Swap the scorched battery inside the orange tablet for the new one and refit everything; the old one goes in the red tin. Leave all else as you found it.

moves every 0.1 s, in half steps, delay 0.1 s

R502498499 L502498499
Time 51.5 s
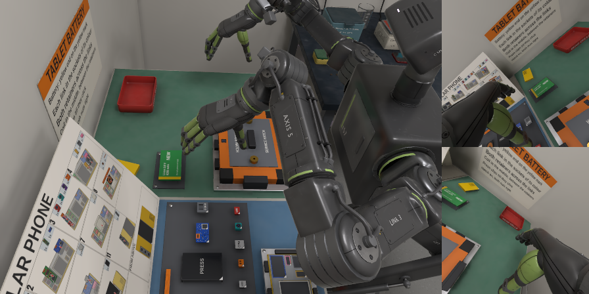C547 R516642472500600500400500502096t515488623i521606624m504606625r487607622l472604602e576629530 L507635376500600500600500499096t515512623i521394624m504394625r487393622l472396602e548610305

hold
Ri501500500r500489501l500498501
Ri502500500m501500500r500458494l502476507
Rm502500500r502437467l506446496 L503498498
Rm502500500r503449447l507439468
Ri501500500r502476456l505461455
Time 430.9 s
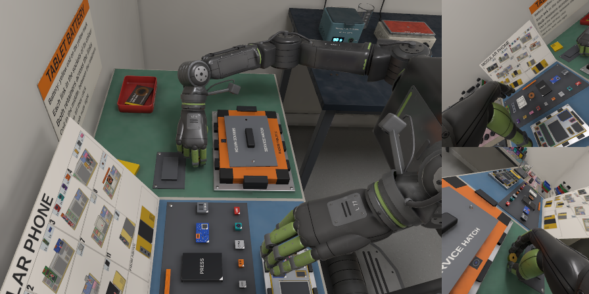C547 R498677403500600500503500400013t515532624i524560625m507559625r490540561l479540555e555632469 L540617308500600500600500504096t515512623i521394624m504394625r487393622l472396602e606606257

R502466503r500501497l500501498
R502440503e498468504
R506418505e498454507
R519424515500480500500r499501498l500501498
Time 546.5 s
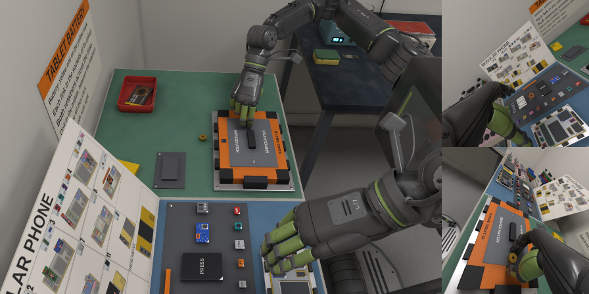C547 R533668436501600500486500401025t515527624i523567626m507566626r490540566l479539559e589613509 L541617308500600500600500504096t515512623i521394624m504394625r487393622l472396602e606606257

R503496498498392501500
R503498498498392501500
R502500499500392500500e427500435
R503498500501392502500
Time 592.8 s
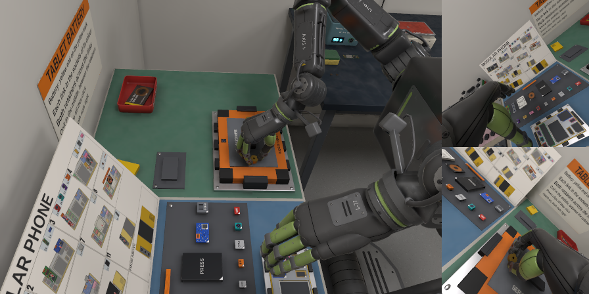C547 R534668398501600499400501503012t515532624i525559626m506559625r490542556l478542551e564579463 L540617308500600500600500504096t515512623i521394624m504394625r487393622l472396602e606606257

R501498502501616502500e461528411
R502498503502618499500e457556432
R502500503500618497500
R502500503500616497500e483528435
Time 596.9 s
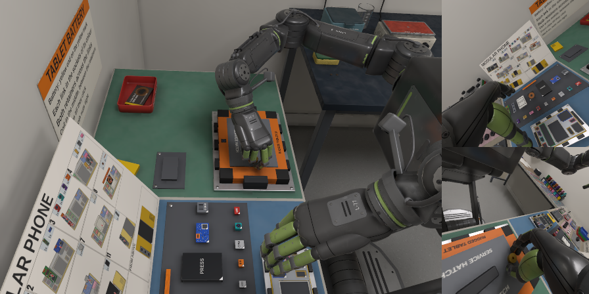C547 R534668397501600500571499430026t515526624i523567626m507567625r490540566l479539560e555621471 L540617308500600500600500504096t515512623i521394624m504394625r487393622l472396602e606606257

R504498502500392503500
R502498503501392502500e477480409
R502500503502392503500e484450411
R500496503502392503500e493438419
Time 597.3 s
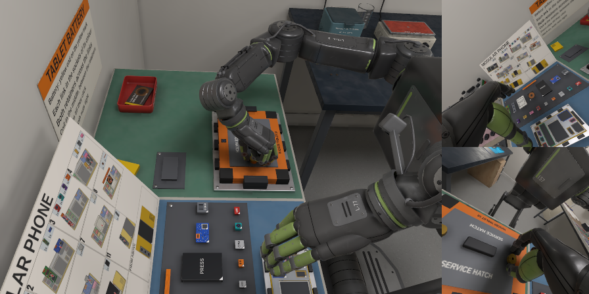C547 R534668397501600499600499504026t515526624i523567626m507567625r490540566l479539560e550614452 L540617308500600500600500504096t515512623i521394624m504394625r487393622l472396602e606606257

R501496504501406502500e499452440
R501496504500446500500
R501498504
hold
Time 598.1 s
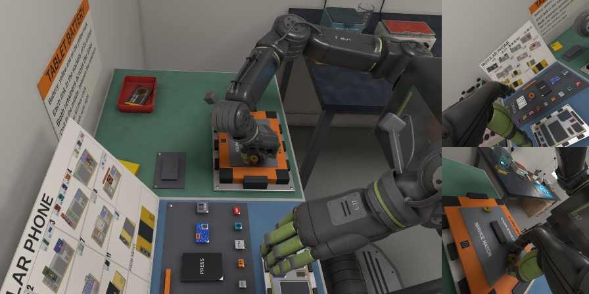C547 R534668398501600500583500556026t515526624i523567626m507567625r490540566l479539560e550608444 L540617308500600500600500504096t515512623i521394624m504394625r487393622l472396602e606606257

R503498500501502502500t500505500m500496500
Rt499505500i500494500m500496500
R502498503500502500500t499499500i500494500m500496501
R502498503500504500500i500499499m500496500
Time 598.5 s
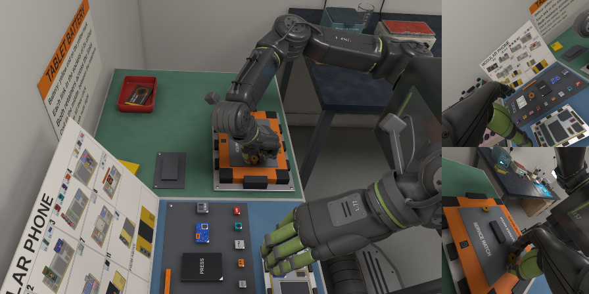C547 R534668397500600500584500555017t515530625i524562626m507562625r490540566l479539560e550608444 L540617308500600500600500504096t515512623i521394624m504394625r487393622l472396602e606606257

R501500502498518501500i500500499m500495500
R501500502498538501500m500494499e500500513
R501498502500572500500t500505499i500497499m500498499
R500498500500602500500t501513497i499493499m499496498r500500498l500500498e507508561
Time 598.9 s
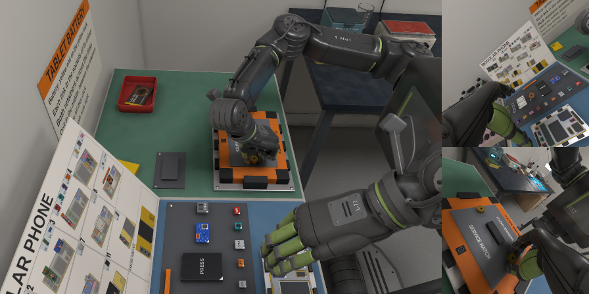C547 R534668397500600500593500535017t515528625i524561625m507558626r490540566l479539560e550609448 L540617308500600500600500504096t515512623i521394624m504394625r487393622l472396602e606606257

R500498503499614498500t502520494i498490497m499492495r500500497e513502579
R500498503499616498500t503521493i498490497m499490495l501500497
R501498504500616500500t504520493i498489496m499489495r500500497e530492598
R501496504500616500500r500500497l501501497
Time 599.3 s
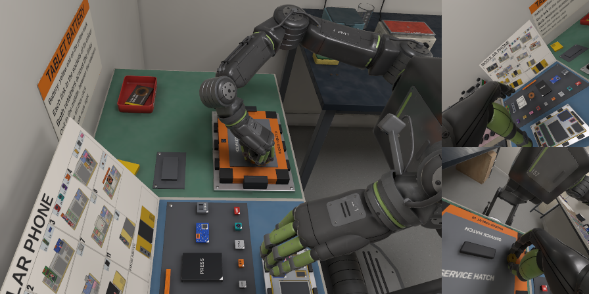C547 R534668397500600500588500453012t513532624i524559625m506558625r491540563l479539557e554608467 L540617308500600500600500504096t515512623i521394624m504394625r487393622l472396602e606606257

R502498503498616501500e547476593
R502498503498614501500t505519494m500491496r499500497l500500498
R502496503498604501500i498488496l500500498e546446553
R504496502498592501500r500501497l500500498
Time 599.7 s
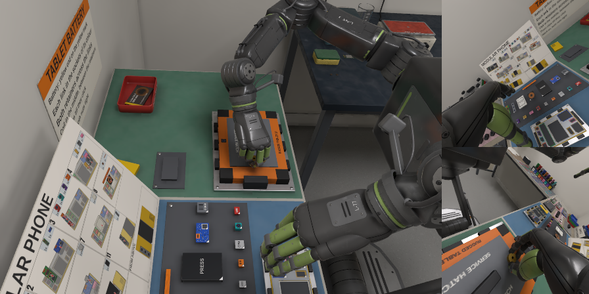C547 R533668397500600501521501402011t513532624i524560625m505556624r490540560l479540554e564600483 L540617308500600500600500504096t515512623i521394624m504394625r487393622l472396602e606606257

R504496502497578500500
R506496501497554500500m500493497r500501498l500501498e521434488
R504496499500532500500
R504498499501524502500
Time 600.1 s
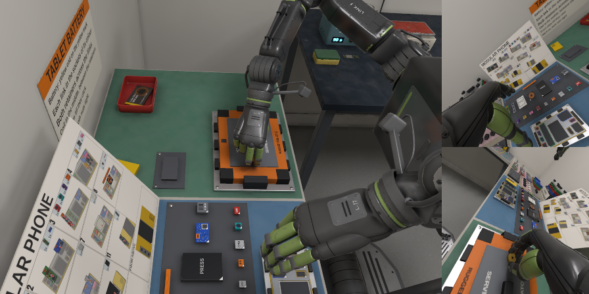C547 R533668398500600499472500404011t513532624i525559626m505556625r490541557l479540552e569587482 L540617308500600500600500504096t515512623i521394624m504394625r487393622l472396602e606606257

R504496499501524502500t506520493m500494497r500501499l500501499
R504496499500524500500
R504498499500524500500
R503496500500524500500e514442443
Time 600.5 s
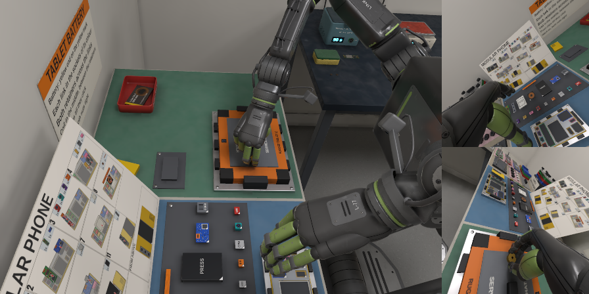C547 R533668398500600499455500411011t513532624i525559626m506555624r490542556l478542551e572575474 L540617308500600500600500504096t515512623i521394624m504394625r487393622l472396602e606606257

R504496499502524499500i497488495r499501500e511464461
R506498501502526499500e503488488
R507498499502538499500e491526525
R504498499501550502500e480556546
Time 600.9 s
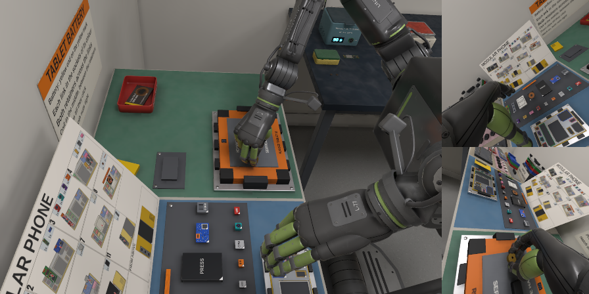C547 R533668398501600500437501422011t513532624i525559625m506556625r490543556l478542551e572573472 L540617308500600500600500504096t515512623i521394624m504394625r487393622l472396602e606606257

R503498500500554503500
R503496500500556503500t507520494i496487495
R504498499500576500500
R503498498502600499500e468496426
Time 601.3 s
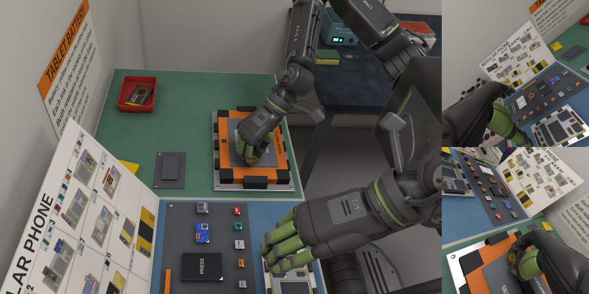C547 R533668398500600500410500456011t514532624i524560625m506556624r490543556l478542551e568580472 L541617308500600500600500504096t515512623i521394624m504394625r487393622l472396602e606606257

R502498499502612499500t506520493m500495498e468486396
R502498499501616502500
R502498499501616502500e458536413
R502498499503616500500e457558432
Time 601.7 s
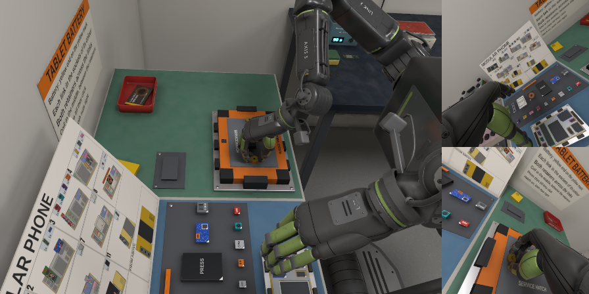C547 R534668398500600499407500538011t514531624i523560625m505555625r490543556l478542551e560581453 L541617308500600500600500504096t515512623i521394624m504394625r487393622l472396602e606606257

R500498500502616499500
R500498500502614499500e483526432
R500498500502600499500
R500498500501580502500e495514464
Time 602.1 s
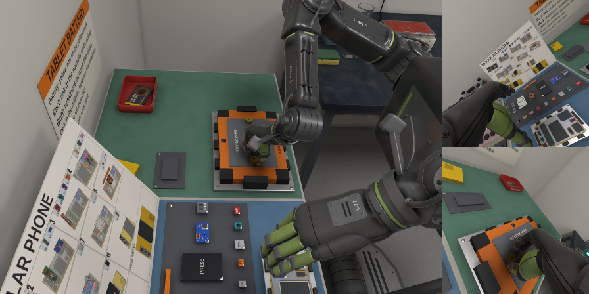C547 R534668398500600499468501595011t514532624i523560625m505555625r490543556l478542551e555589440 L541617307500600500600500504096t515512623i521394624m504394625r487393622l472396602e606606257

R501498502500568500500e500504470
R500498503500554500500e512478460
R498498501500530500500
Rt505520493m501497498
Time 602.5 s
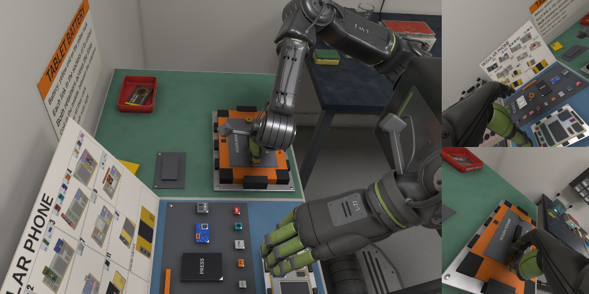C547 R534668398500600500513500599011t514531624i523560625m505555625r490543556l478542551e557586434 L540617308500600500600500504096t515512623i521394624m504394625r487393622l472396602e606606257

hold
hold
R501498502500500500500
hold
hold
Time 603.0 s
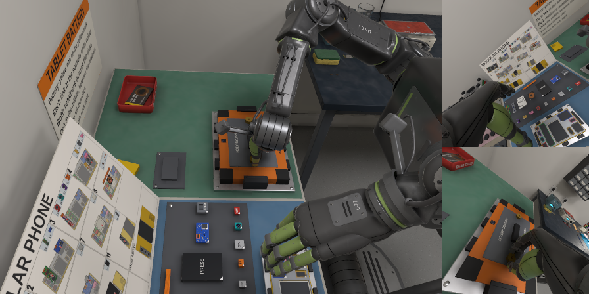C547 R535668398500600500515500599011t515532624i523560626m506556624r490543556l478542551e557586434 L540617308500600500600500504096t515512623i521394624m504394625r487393622l472396602e605606257

hold
R501498502500500500500
hold
Rt504520493i498485494m500497499
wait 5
Rt503517494m500497499
R500498503t501508498i499494498m500499500
R498498504500498500500t500499500i500501500m500501500
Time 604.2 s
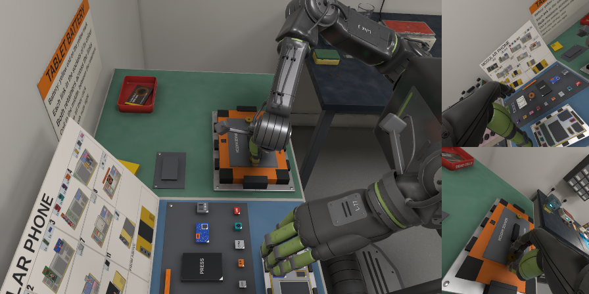C547 R535668398500600500515500599012t514532624i524560625m506556625r490543556l478542551e557587434 L540617308500600500600500504096t515512623i521394624m504394625r487393622l472396602e606606257

Rt500498500i500503500m500503500
Rt501496500i500505500m500505500
Rt501495500i500506500m500510500r500498502l500499501
R500498503t501495500m500510500r500499504l501498505
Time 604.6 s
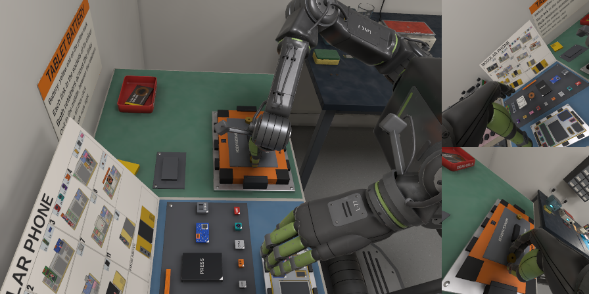C547 R534668398500600500515500599021t515527624i524565626m506562625r490542556l478541551e557587434 L540617308500600500600500504096t515512623i521394624m504394625r487393622l472396602e606606257

Rt500499500i499502500m500506500r501497505l500499504
Rt500501500m500501500r500499506l500499503
R503498500500488500500l500500502
R501498502500474500500r500501503
